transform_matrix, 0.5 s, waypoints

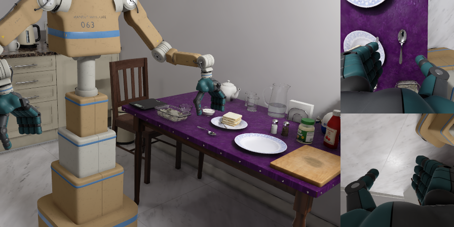R 427 -548 181, 11 18 -98, -47 88 11, 104, tips 0 -69 181, 43 61 184, 14 61 184, -14 61 184, -43 61 184. L 507 482 137, 14 8 -99, -17 -98 -10, 103, tips 0 68 181, 43 -61 184, 14 -61 184, -14 -61 184, -43 -61 184. Camera 1826 -1061 765, -69 65 -32, 67 74 6
right matrix: -0.877 -0.468 0.111 0.427 -0.444 0.877 0.184 -0.548 -0.184 0.112 -0.977 0.181; gripper: 0.104; thumb: 0.000 -0.069 0.181; index: 0.043 0.061 0.184; middle: 0.014 0.061 0.184; ring: -0.014 0.061 0.184; little: -0.043 0.061 0.184
left matrix: 0.976 -0.166 0.143 0.507 -0.178 -0.981 0.076 0.482 0.128 -0.099 -0.987 0.137; gripper: 0.103; thumb: 0.000 0.068 0.181; index: 0.043 -0.061 0.184; middle: 0.014 -0.061 0.184; ring: -0.014 -0.061 0.184; little: -0.043 -0.061 0.184

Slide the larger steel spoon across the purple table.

right matrix: -0.640 -0.745 0.189 0.460 -0.680 0.663 0.311 -0.497 -0.357 0.071 -0.931 0.162; gripper: 0.065; thumb: 0.000 -0.050 0.181; index: 0.043 0.038 0.184; middle: 0.014 0.038 0.184; ring: -0.014 0.038 0.184; little: -0.043 0.038 0.184
left matrix: 0.956 -0.209 0.205 0.542 -0.233 -0.968 0.098 0.456 0.178 -0.142 -0.974 0.096; gripper: 0.070; thumb: 0.000 0.049 0.181; index: 0.043 -0.047 0.184; middle: 0.014 -0.047 0.184; ring: -0.014 -0.047 0.184; little: -0.043 -0.047 0.184
